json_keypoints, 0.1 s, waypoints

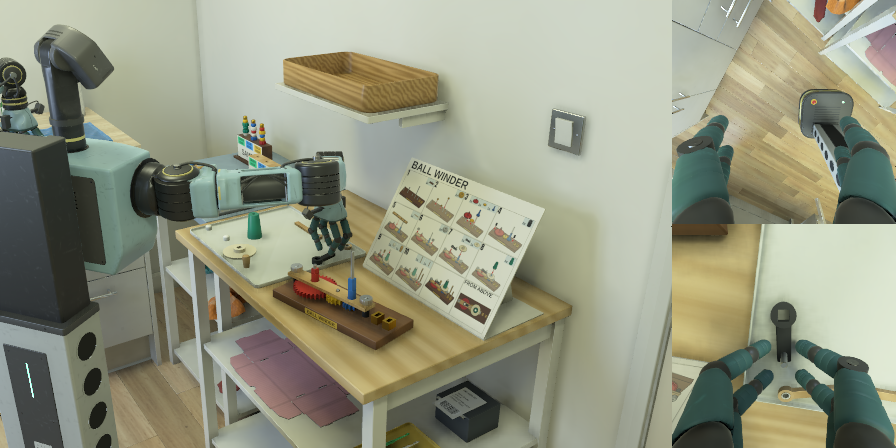R 499 -393 836, 0 -1 -100, 40 92 -1, 24, tips 19 -21 131, 19 20 131, -19 20 131, -19 -20 131. L 302 370 1046, 0 0 -100, 0 -100 0, 112, tips 19 66 131, 19 -66 131, -19 -66 131, -19 66 131. Base. Camera -1065 -976 1620, 86 31 -40, 34 -94 0
{"right": {"points": [499.0, -391.7, 956.1, 490.4, -412.8, 836.2, 507.9, -372.2, 836.0], "thumb": [19.0, -20.7, 131.0], "index": [18.6, 19.7, 131.1], "middle": [-18.6, 20.3, 131.0], "ring": [-18.6, -19.8, 131.1]}, "left": {"points": [302.0, 369.9, 1166.2, 301.9, 304.1, 1046.1, 301.9, 435.8, 1046.2], "thumb": [18.6, 66.1, 131.0], "index": [18.6, -66.1, 131.1], "middle": [-18.6, -66.1, 131.1], "ring": [-18.6, 66.1, 131.0]}, "base": [0.0, 0.0, 0.000]}

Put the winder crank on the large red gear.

{"right": {"points": [498.8, -390.1, 938.2, 490.3, -411.0, 818.3, 508.1, -370.7, 818.2], "thumb": [19.1, -20.5, 130.9], "index": [18.6, 19.6, 131.1], "middle": [-18.6, 20.2, 131.1], "ring": [-18.6, -19.8, 131.2]}, "left": {"points": [302.5, 370.6, 1165.9, 302.5, 304.8, 1045.9, 302.5, 436.5, 1046.0]}, "base": [-0.1, -0.2, 0.000]}
